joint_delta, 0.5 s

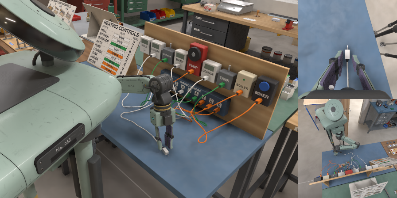R joints -32 86 64 134 -112 -97 23, 466 -215 883, -15 -21 -97, -79 61 0, 26. Torso joints 572. Base. Camera -258 -466 1558, 78 35 -52, 44 -90 5

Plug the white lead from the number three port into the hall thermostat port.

R497490515506517504503500
